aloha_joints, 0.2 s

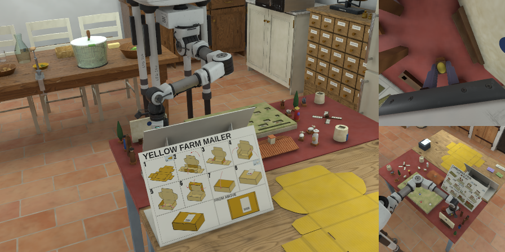R joints -8 89 99 93 91 81 26, 667 -335 26, 0 0 -100, -93 36 0, 21. Torso joints 634. Base. Camera 2059 -751 847, -82 33 -46, 40 92 -5
[-0.145, 1.556, 1.722, 1.625, 1.590, 1.417, 0.456, 0.19, 0.634, 0.000, 0.000, 0.000]

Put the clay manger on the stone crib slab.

[-0.146, 1.564, 1.714, 1.628, 1.582, 1.424, 0.455, 0.00, 0.634, 0.000, 0.000, 0.000]
